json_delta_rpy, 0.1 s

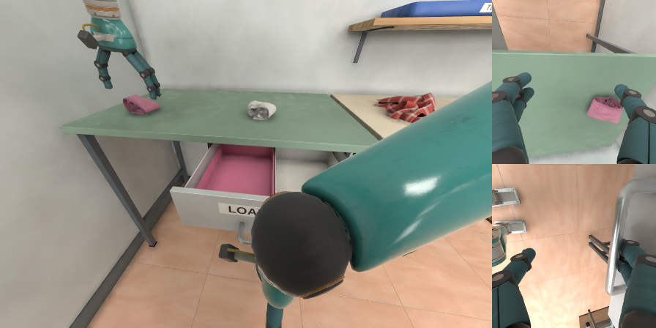R 331 -18 8, 25 -1 -97, 97 0 25, 106, tips 0 -64 146, 12 59 148, -12 59 148. L 633 399 267, 14 15 -98, -2 99 15, 116, tips 0 67 145, 12 -66 146, -12 -66 147. Base. Head 9 36. Camera 195 13 359, 80 12 -58, 15 -99 0

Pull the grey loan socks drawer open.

{"right": {"position": {"x": 1.2, "y": 0.1, "z": 11.3}, "rotation": {"roll": 0.2, "pitch": 0.6, "yaw": 0.0}, "grip": 0.89, "index": {"index_x": 0.0, "index_y": 1.4, "index_z": -0.2}, "middle": {"middle_x": 0.0, "middle_y": 1.2, "middle_z": -0.4}}, "base": {"forward": -0.3, "left": 0.0, "turn_left": 0.0}}
